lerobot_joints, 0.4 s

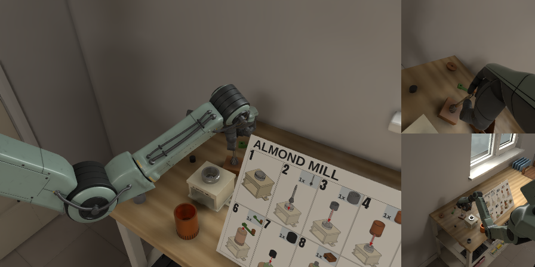R joints 34 34 79 27 -82 -39, 700 -283 109, 7 3 -100, 99 15 7, 7, tips 22 38 129, 24 74 131, 8 52 90, -13 48 80. Torso joints 674. Camera 24 -589 727, 66 42 -62, 49 -87 -6
{"j1.pos": 33.9, "j2.pos": 33.6, "j3.pos": 79.3, "j4.pos": 27.5, "j5.pos": -81.7, "j6.pos": -38.9, "grip.pos": 6, "thumb_x.pos": 22.2, "thumb_y.pos": 37.6, "thumb_z.pos": 128.5, "index_x.pos": 23.7, "index_y.pos": 74.3, "index_z.pos": 130.7, "middle_x.pos": 7.9, "middle_y.pos": 52.3, "middle_z.pos": 89.8, "ring_x.pos": -13.5, "ring_y.pos": 48.3, "ring_z.pos": 80.0, "t1.pos": 674.2}

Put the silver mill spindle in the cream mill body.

{"j1.pos": 33.9, "j2.pos": 33.6, "j3.pos": 79.3, "j4.pos": 27.5, "j5.pos": -81.7, "j6.pos": -38.9, "grip.pos": 0, "thumb_x.pos": 22.3, "thumb_y.pos": 41.5, "thumb_z.pos": 128.5, "index_x.pos": 24.7, "index_y.pos": 66.2, "index_z.pos": 130.7, "middle_x.pos": 7.8, "middle_y.pos": 52.2, "middle_z.pos": 90.2, "ring_x.pos": -13.5, "ring_y.pos": 48.3, "ring_z.pos": 80.6, "t1.pos": 674.2}
